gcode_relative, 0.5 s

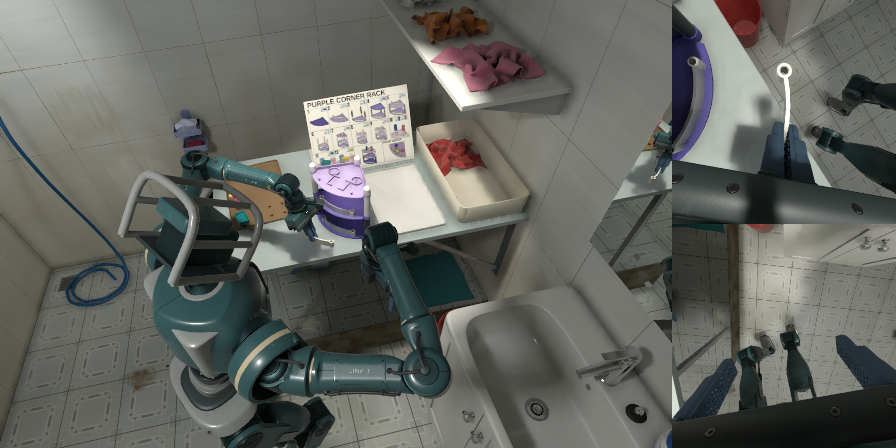R 381 -202 227, 0 0 -100, -18 -98 0, 110. L 429 152 99, 9 -33 -94, -96 -28 0, 3. Base. Camera -70 -630 1165, 41 54 -74, 75 -66 -6

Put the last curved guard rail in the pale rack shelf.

T2 G91 G1 X63.8 Y16.1 Z112.1 A-0.1 B0.1 C-1.0 S0.0
